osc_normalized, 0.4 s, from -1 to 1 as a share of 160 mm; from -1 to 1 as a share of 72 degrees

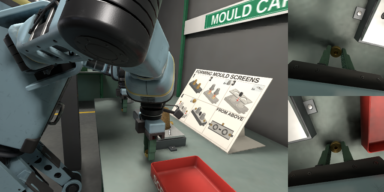R 363 -308 23, 0 0 -100, -1 -100 0, 29. L 370 120 34, 0 0 -100, -2 -100 0, 29. Base. Camera 187 -752 318, 31 92 -23, 95 -31 4

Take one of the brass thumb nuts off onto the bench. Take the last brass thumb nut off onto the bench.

[0.000, 0.001, -0.045, 0.000, 0.000, 0.000, 0.98, -0.001, 0.001, -0.100, 0.000, 0.000, 0.000, 1.00, 0.000, 0.000, 0.000]
